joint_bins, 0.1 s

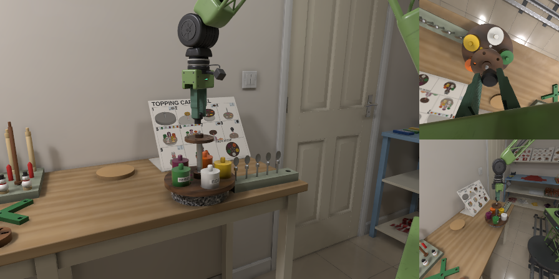R joints -5 21 112 0 47 -9, 719 62 246, 0 1 -100, -24 97 1, 30. Torso joints 611. Base. Camera 154 669 376, 64 -74 -23, -76 -65 0

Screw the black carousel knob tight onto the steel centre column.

129 128 129 129 127 122 1 128 128 128 128
